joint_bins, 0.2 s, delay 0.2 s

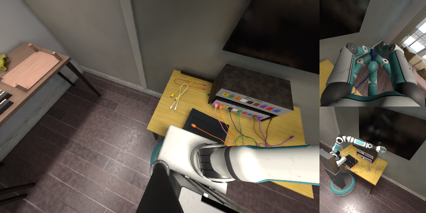R joints 65 19 84 125 4 -10, 405 -724 1393, 46 -87 -20, -84 -34 -43, 21, tips 0 -24 146, 23 -8 147, 8 8 143, 12 -17 93, -10 -6 143. Torso joints 714. Base. Camera -3 206 1638, 39 16 -91, 37 -93 0

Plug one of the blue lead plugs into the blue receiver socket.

128 128 130 142 129 113 11 128 128 128 128 128 128 128 128 128 128 128 128 128 128 128 128 128 128 128
